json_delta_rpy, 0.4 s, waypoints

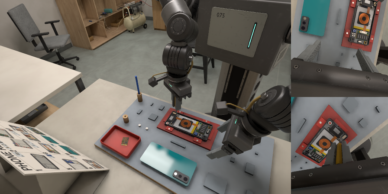R 481 2 90, 0 0 -100, -30 -95 0, 14. L 526 198 101, 11 -45 -88, -96 -26 1, 94. Camera 849 308 552, -45 -61 -65, -74 66 -10

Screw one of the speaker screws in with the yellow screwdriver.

{"right": {"position": {"x": 0.1, "y": -1.1, "z": -5.9}, "rotation": {"roll": 0.0, "pitch": 0.0, "yaw": -17.5}, "grip": 0.00}, "left": {"position": {"x": 0.1, "y": 0.0, "z": -0.1}}}
